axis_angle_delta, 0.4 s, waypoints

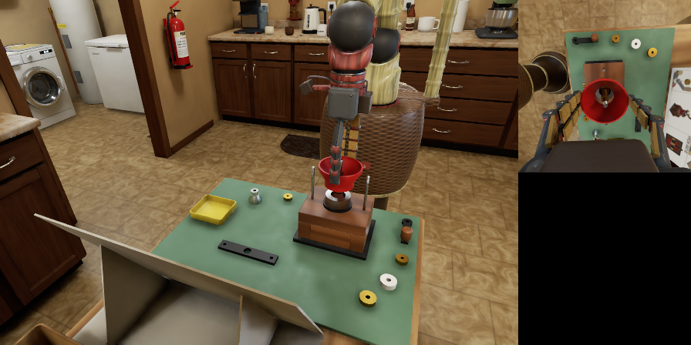R 628 -11 1037, 0 1 -100, 100 -5 0, 92. Camera 1267 78 1399, -79 -35 -51, -38 93 -5

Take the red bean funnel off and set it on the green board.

position: 0.1 0.0 6.8; rotation: -0.50 0.87 -0.01 0.4; gripper: 8.3
